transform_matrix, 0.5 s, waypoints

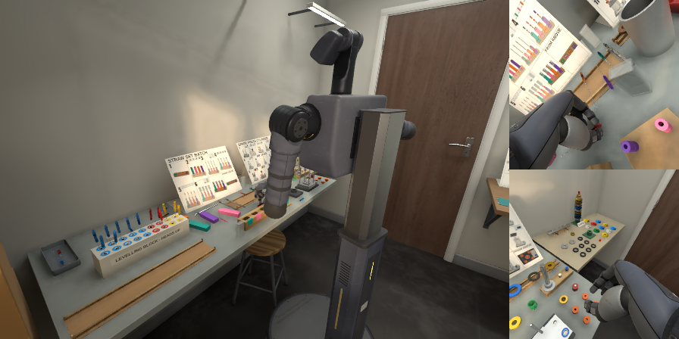R 458 -482 224, 37 21 -90, 50 -87 0, 5, tips 15 32 125, 15 61 125, 7 43 74, -10 40 66, -21 39 59. L 442 37 15, -4 17 -99, -97 -23 0, 0, tips 15 -37 124, 16 -59 125, 7 -43 73, -10 -40 65, -22 -40 58. Base. Camera -482 758 603, 77 -55 -32, -58 -81 1
right matrix: 0.783 0.500 0.370 0.458 0.453 -0.866 0.212 -0.482 0.427 0.001 -0.904 0.224; gripper: 0.005; thumb: 0.015 0.032 0.125; index: 0.015 0.061 0.125; middle: 0.007 0.043 0.074; ring: -0.010 0.040 0.066; little: -0.021 0.039 0.059
left matrix: 0.226 -0.973 -0.037 0.442 -0.959 -0.229 0.167 0.037 -0.171 -0.002 -0.985 0.015; gripper: 0.000; thumb: 0.015 -0.037 0.124; index: 0.016 -0.059 0.125; middle: 0.007 -0.043 0.073; ring: -0.010 -0.040 0.065; little: -0.022 -0.040 0.058
base: 0.000 0.000 0.000

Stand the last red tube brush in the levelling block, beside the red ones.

right matrix: 0.783 0.500 0.370 0.458 0.453 -0.866 0.212 -0.482 0.426 0.001 -0.905 0.223; gripper: 0.006; index: 0.015 0.062 0.125; ring: -0.010 0.040 0.065
left matrix: 0.225 -0.973 -0.041 0.441 -0.958 -0.229 0.175 0.038 -0.180 0.000 -0.984 0.023; thumb: 0.015 -0.038 0.124; index: 0.016 -0.057 0.125; middle: 0.006 -0.043 0.071; ring: -0.010 -0.040 0.064; little: -0.021 -0.040 0.058
